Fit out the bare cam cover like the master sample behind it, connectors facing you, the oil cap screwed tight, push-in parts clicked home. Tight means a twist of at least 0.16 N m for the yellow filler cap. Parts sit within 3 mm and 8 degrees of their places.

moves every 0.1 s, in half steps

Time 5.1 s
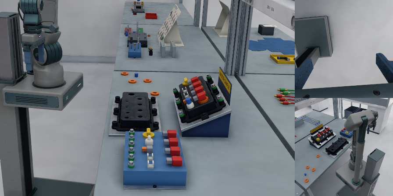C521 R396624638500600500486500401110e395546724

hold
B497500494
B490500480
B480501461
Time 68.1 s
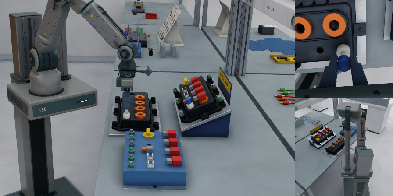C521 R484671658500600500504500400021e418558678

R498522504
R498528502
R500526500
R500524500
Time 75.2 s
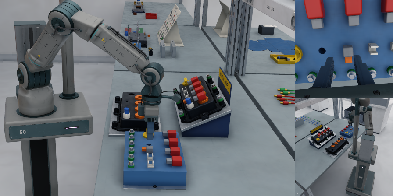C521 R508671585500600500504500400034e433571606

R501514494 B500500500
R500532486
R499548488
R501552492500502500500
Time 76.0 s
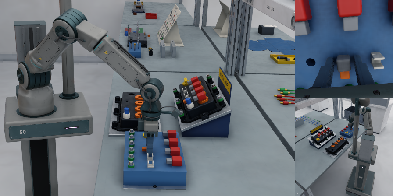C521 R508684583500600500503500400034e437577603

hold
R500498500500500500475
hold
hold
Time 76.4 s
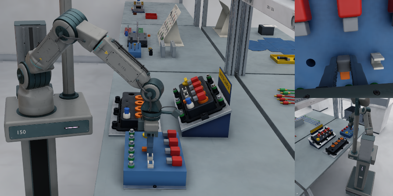C521 R509684583500600500503500400021e437577603

R498500500
R498498500
R500482500
R500462500
R500434502
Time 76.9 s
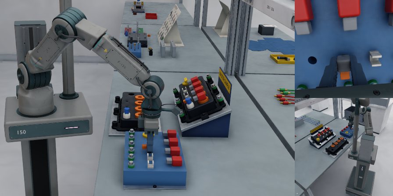C521 R509680583500600500503500400021e436576603

R497414506
R496402516
R493402529
R486414549
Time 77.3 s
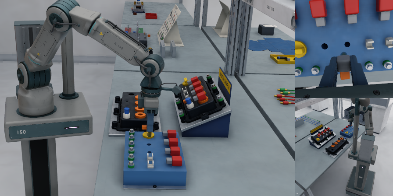C521 R508661586500600500503500400021e430567610

R480434568
R476462586
R473484598
R472496602
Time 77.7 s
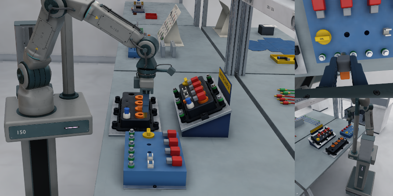C521 R503651603500600500503500400021e424558621

R472498604
R472500604500500500500
R472500604
R472500604
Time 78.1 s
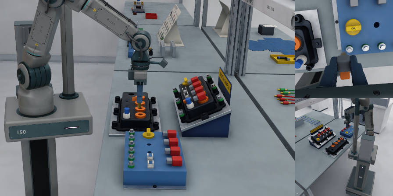C521 R497651626500600500503500400021e419552632

R472500604
R472500604
R472500602
R472508602
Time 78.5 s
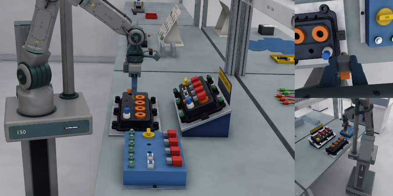C521 R491651648500600500503500400021e415548642

R473520598
R476542590
R479560574
R486574553
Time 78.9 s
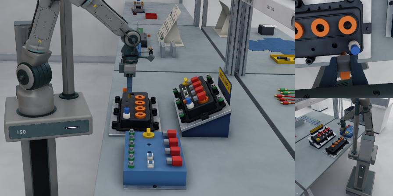C521 R486660667500600500503500400021e418549645

R490578533
R496564516
R497542506
R498518500
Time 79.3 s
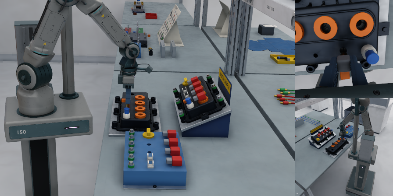C521 R485673671500600500503500400021e428553644

hold
R500500500
hold
hold
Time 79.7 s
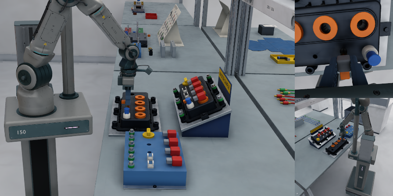C521 R485674672500600500503500400021e428553644

R500510500
R500520500e519510492
R500526500500498500500e521512490
R500524500
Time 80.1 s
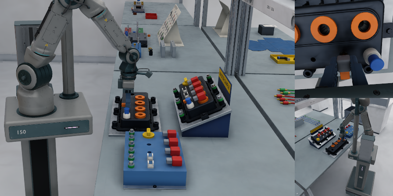C521 R485678672500600500504500400021e431554643

R500522500
R500522500
R500522500
R500522500
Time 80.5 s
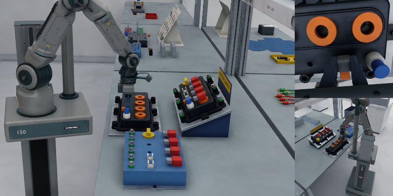C521 R485683672500600500504500400021e435557643

R500522500
R500522500
R500524500
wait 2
R500512500
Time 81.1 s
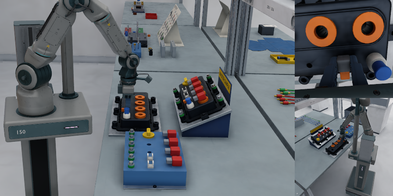C521 R485684672500600500504500400021e436557643

R500502500500500500512
R500500500
R498494500
R498480500
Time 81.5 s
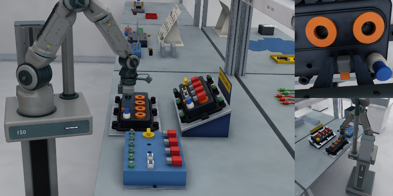C521 R484684672500600500504500400033e436557643

R500464498
R503448488
R507440471500500500497
R513452443
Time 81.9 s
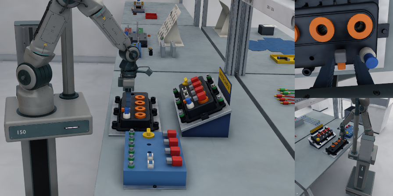C521 R485674669500600500504500400033e428553642

R519470420
R523486404
R524496398
R524502396
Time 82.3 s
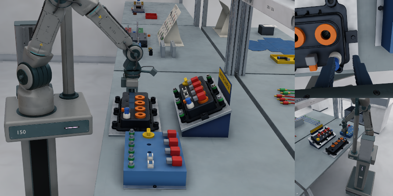C521 R490669650500600500504500400030e425553636

R524502396
R524502396
R524502396
R524504396
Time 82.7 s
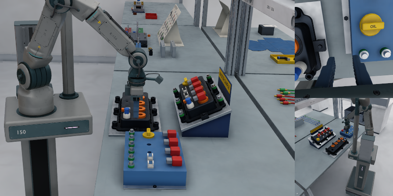C521 R495670628500600500504500400030e426556626

R524502396
R524502398e508530447
R524502398
R524504396
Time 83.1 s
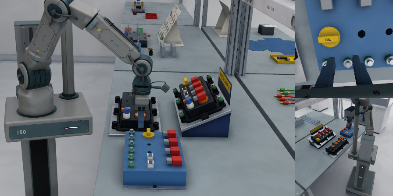C521 R500670605500600500504500400030e428563615

R524502396
R524504396
R526506398
R523510404
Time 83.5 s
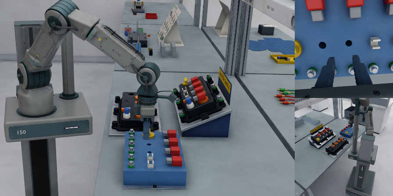C521 R506671583500600500504500400030e431571605

R520514414
R515518439
R508518467
R503512488
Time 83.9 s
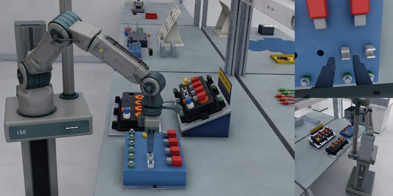C521 R509675570500600500504500400030e434579598

R500504496
R500500500500502500500
hold
hold
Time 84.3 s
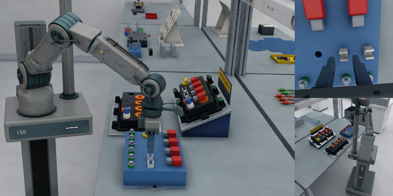C521 R509675569500600500503500400030e434579598

R500518500
R500536502
R500544502
R500536500
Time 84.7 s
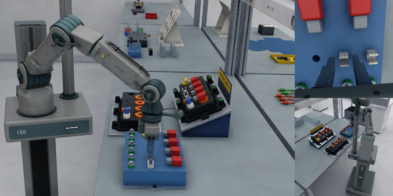C521 R509681569500600500503500400030e436582597

R500522500
hold
hold
R498498500500500500477
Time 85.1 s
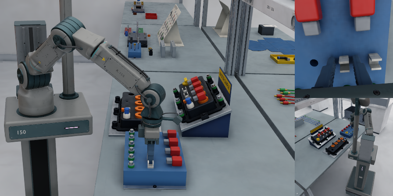C521 R509684570500600500503500400030e437583596

hold
hold
hold
R500498500
R500482500
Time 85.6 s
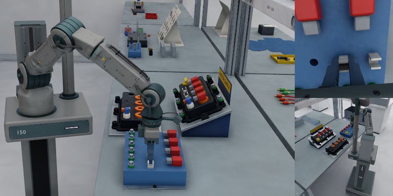C521 R509684569500600500503500400015e436583596

R500460504
R496436518
R492424537
R486436569
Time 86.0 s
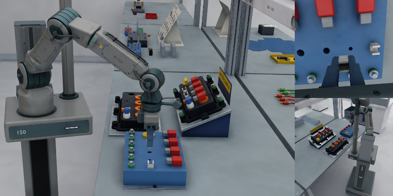C521 R508670575500600500503500400015e433576601

R481460594e473446545
R477482610
R477494612
R477500614
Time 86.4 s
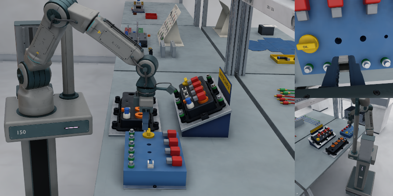C521 R503667598500600500503500400015e428565611

R477500612
R477500612
R477500612
R477500612
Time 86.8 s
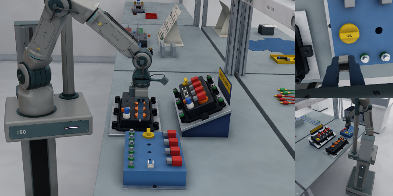C521 R498667622500600500503500400015e426558622

R477498612
R477498612
R477500612
R477500612
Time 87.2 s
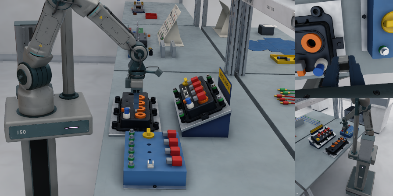C521 R493667646500600500503500400015e425554633

R477500612
R479500614
R479500612
R477500612
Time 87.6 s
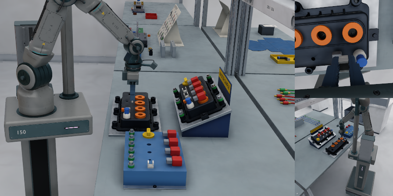C521 R489667670500600500503500400015e426552643

R477500612
R477502612500498500500
R479508610e526508533
R480520602e537516532
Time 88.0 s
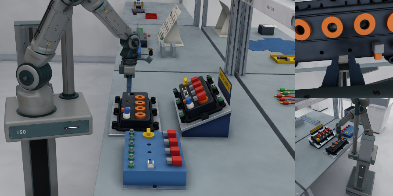C521 R484668694500600500504500400015e430553651

R484532589e540520535
R487536559e535518528
R495532530e526514517
R497518508e513508506
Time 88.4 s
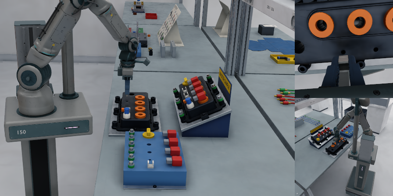C521 R482675705500600500504500400015e437557657

hold
R500500500500500498500
hold
hold
hold
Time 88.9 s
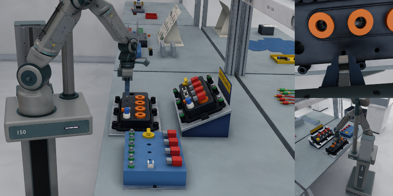C521 R482675705501600500504500400015e438557657

hold
R500500498
hold
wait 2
R498514500
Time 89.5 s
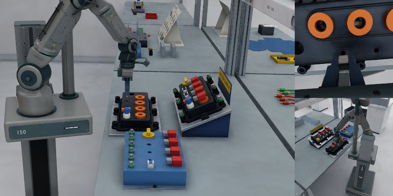C521 R482676705501600500504500400015e438557657

R498526502
R500530502
R500526502
R500524500
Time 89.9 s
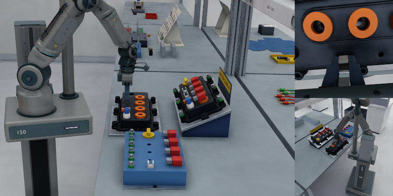C521 R482682705501600500504500400015e441559658

R500524500
R500524500
R500524500
R498524500
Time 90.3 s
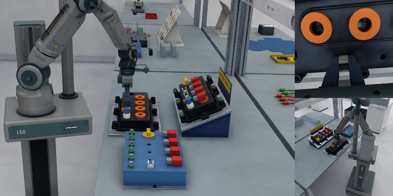C521 R482684705501600500504500400015e443561659

hold
hold
R498512498
R498502498500500500512
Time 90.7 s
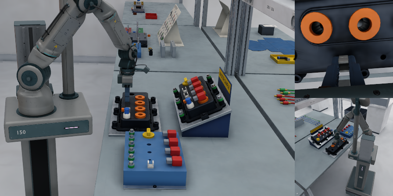C521 R482684705500600500504500400018e443561659

R498500500
R500496500
hold
R500496500
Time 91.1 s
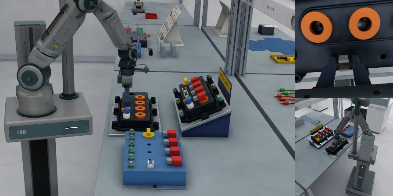C521 R482683705501600500504500400027e443560659

R500482500
R500462496500500500503
R504446482
R506442464
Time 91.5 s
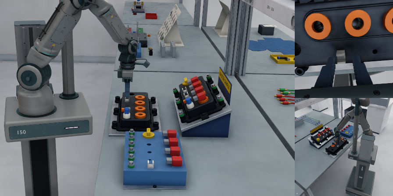C521 R482675703501600500504500400030e438557657

R512456433
R517474405
R518490391
R519498389
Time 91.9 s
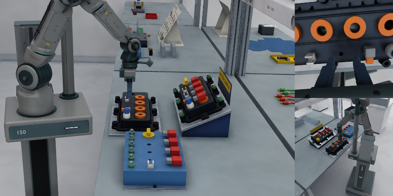C521 R486670683501600500504500400030e430553649

R519502389
R521502388
R521502388
R521502390e495508451
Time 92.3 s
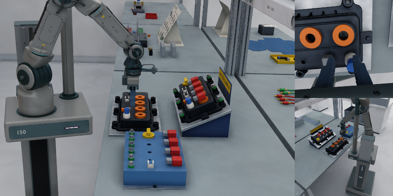C521 R490670659501600500504500400030e427553640

R519502389
R519500387
R521500388
R521502390
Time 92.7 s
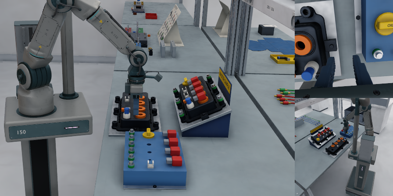C521 R495670635501600500504500400030e426556629

R521502390
R521502390
R521500390
R521502390
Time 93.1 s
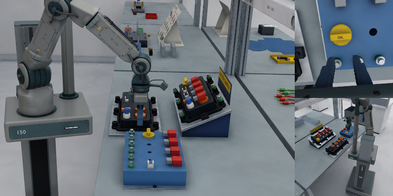C521 R499671612500600500504500400030e427560619

R521502388
R521502388
R519502389
R521502390
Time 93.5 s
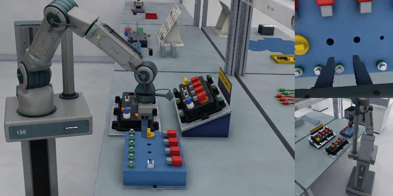C521 R504671588500600500504500400030e429567608

R521502390e512548445
R521504390
R518506393
R519510406
